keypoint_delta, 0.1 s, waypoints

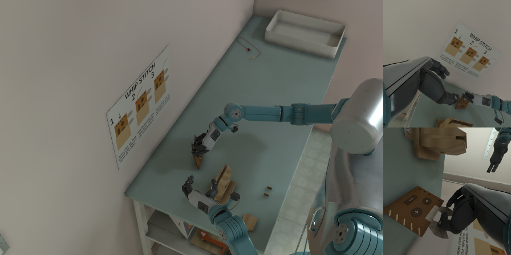R -4 1235 1061, -78 60 15, -20 -1 -98, 10, tips 18 29 107, 18 63 109, 6 44 65. L 31 1095 795, 11 27 96, 99 1 -11, 58, tips 15 -10 124, 21 -83 125, 4 -83 125. Base. Camera 1339, 0 72 69, 100 0 0

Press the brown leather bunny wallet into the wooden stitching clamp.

R528504509471470456482469474t499503498i501494498m500500500 L519513518491493508481492499t500501500i500500500m500501500 B500500500
